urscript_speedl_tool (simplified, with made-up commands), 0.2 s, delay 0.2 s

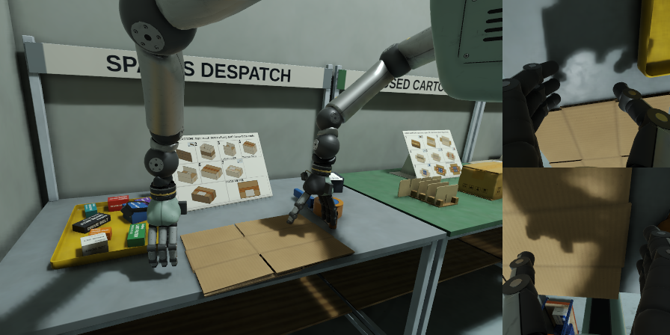R 202 367 792, -12 99 -5, 91 13 40, 126, tips 0 -76 145, 23 74 147, 0 74 147, -23 74 147. L -201 386 615, 1 100 0, -16 0 99, 66, tips 0 43 145, 23 -40 147, 0 -40 147, -23 -40 147. Base. Camera 1247, 1 25 97, 100 -3 0

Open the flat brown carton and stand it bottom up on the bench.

right: speedl(in_tool([0.001, 0.004, 0.059, 0.01, 0.02, -0.01]), a=5)
right: rq_move(0)
right: set_thumb([0.000, 0.000, 0.000])
right: set_index([0.000, 0.000, 0.000])
right: set_middle([0.000, 0.000, 0.000])
right: set_ring([0.000, 0.000, 0.000])
left: speedl(in_tool([-0.002, -0.001, 0.044, 0.00, 0.00, 0.00]), a=5)
left: rq_move(122)
left: set_thumb([0.000, 0.000, 0.000])
left: set_index([0.000, 0.000, 0.000])
left: set_middle([0.000, 0.000, 0.000])
left: set_ring([0.000, 0.000, 0.000])
set_base([0.000, 0.000, 0.00])
